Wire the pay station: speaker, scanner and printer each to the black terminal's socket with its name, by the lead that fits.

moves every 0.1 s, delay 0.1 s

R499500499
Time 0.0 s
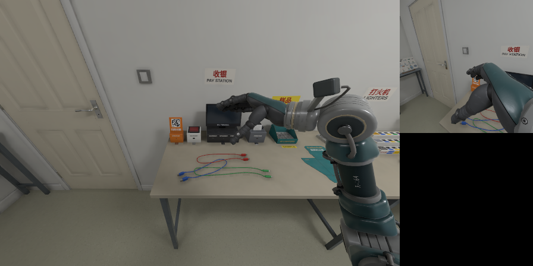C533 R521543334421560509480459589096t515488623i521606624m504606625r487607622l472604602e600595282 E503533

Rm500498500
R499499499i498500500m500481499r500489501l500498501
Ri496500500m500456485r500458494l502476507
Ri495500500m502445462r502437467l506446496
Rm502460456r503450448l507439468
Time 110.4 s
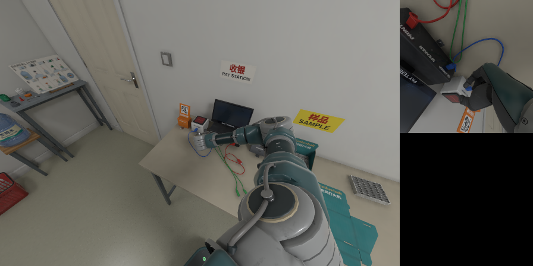C545 R511652406508508599497600492009t515530625i515564626m506544574r490540566l478540559e570581330 E458545

B552501533
B549500531
B545500528
B540500525
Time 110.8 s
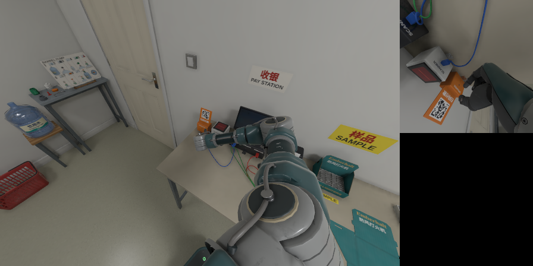C545 R511652405508508599497600492009t515530625i515564626m506544574r490540566l478540559e571580330 E458545

B533500521
B526500518
B519500513
B512500507
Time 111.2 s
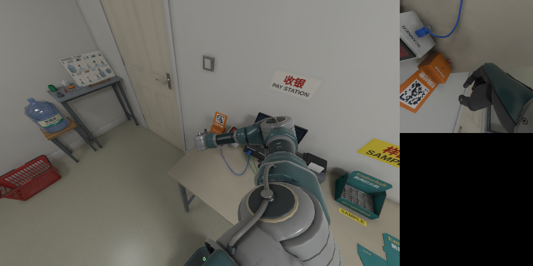C545 R512652405508508599497600492009t515530625i515564626m506544574r490540566l478540559e570580331 E458545

hold
hold
hold
hold
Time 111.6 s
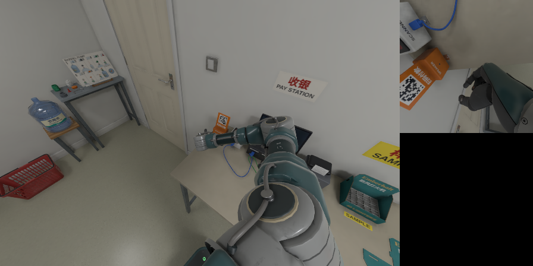C545 R511652405508508599497600492009t515530625i515564626m506544574r490540566l478540559e568580333 E458545

hold
hold
hold
hold
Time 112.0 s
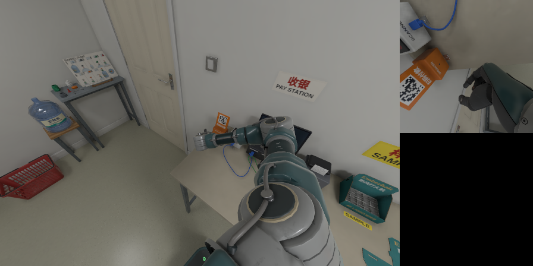C545 R511652406508508599497600492009t515530625i515564626m506544574r490540566l478540559e568581333 E458545

hold
E496500
E476501
E445503
E411506
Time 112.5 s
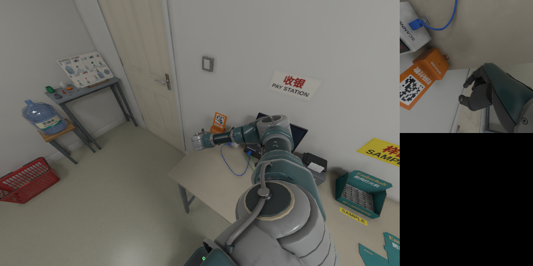C545 R503652406503508600497600492009t515530625i515564626m506544574r490540566l478540559e563580336 E455545

E388508
E381508
E393507
E422505
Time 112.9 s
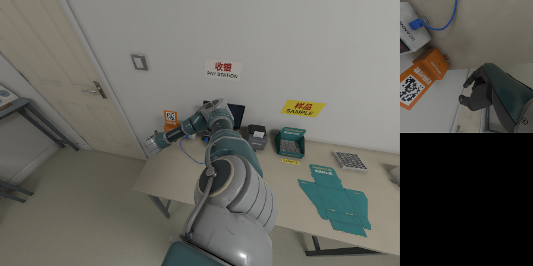C547 R427652390459508591501600492009t515530625i515564626m506544574r490540566l478540559e511580353 E429547

hold
hold
hold
hold
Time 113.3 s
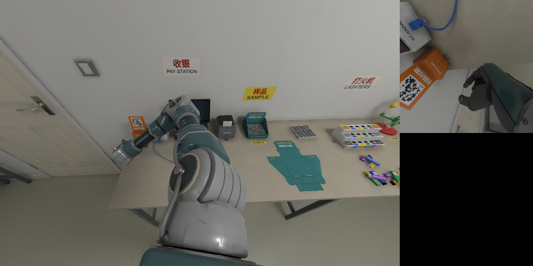C548 R397651371442508581503600492009t515530625i515564626m506544574r490540566l478540559e487580353 E417547

hold
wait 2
R507499498t500495500i499505500
R516498497500499501500t500494500i499506500
R530496497500497502500
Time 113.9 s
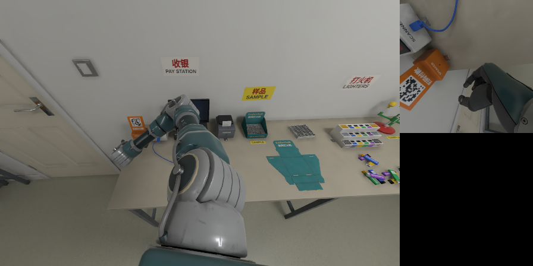C548 R398651370441508580503600492013t515527625i515566626m506544574r490540566l478540559e487579353 E417548

R543495496501496502500i500502500
R555495495500496501500
R562495494499496500500
R565496495498498498500
